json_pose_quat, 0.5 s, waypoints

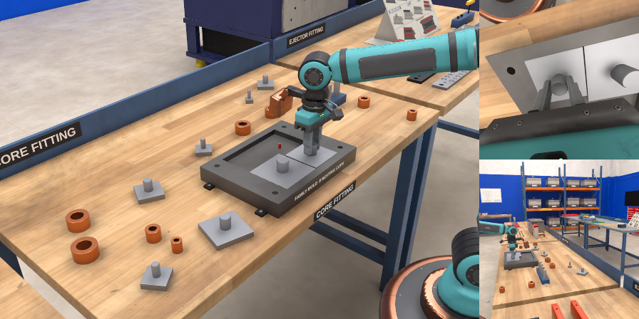R 506 199 927, 0 1 -100, 2 100 1, 29. Camera -150 1231 1619, 57 -64 -51, -75 -66 -2
{"arm": {"position": [0.506, 0.199, 0.927], "rotation": [0.001, 0.008, 1.000, 0.003], "gripper": 0.029}}

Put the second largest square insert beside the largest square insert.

{"arm": {"position": [0.505, 0.198, 0.923], "rotation": [0.000, 0.008, 1.000, 0.002], "gripper": 0.044}}
